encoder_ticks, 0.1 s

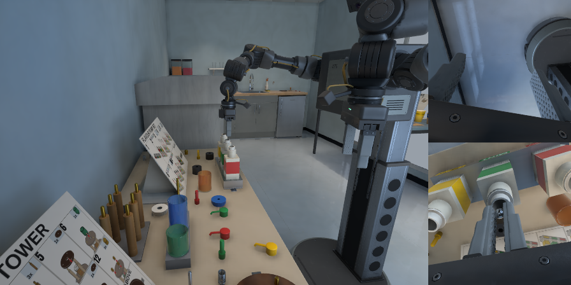R joints 103 9 -116 77 -69 18 -17, 594 -116 213, 0 0 -100, 7 100 0, 11. L joints 135 64 -132 117 -81 16 -62, 417 462 300, 0 0 -100, -33 -94 0, 78. Torso joints 804. Base. Camera 807 912 486, -13 -95 -29, -99 14 -1
3225,2148,725,2927,1264,2252,1856,11,3585,2774,547,3379,1121,2233,1343,78,804,0,0,2048

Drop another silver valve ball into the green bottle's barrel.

3209,2144,718,2914,1274,2243,1849,8,3586,2775,546,3380,1120,2233,1343,78,804,0,0,2048
